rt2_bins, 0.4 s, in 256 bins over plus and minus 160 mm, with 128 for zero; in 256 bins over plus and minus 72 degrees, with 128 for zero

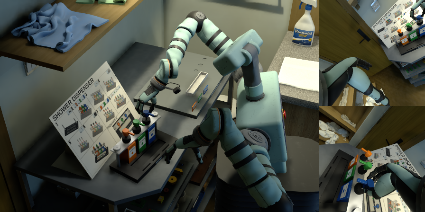R 495 -18 167, 5 -1 -100, 82 57 4, 18, tips 13 26 104, 21 56 105, 4 57 105. L 301 384 315, 0 0 -100, -100 0 0, 81, tips 13 10 103, 18 -89 104, 3 -90 105. Base. Camera 203 1411 1329, 13 -78 -61, -99 -15 -2

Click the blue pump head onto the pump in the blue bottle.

0 128 129 125 128 128 130 246 127 128 129 128 128 128 128 128 128 128 128 128 128 128 128 0 128 128 128 128 128 128 128 128 128 128 128 128
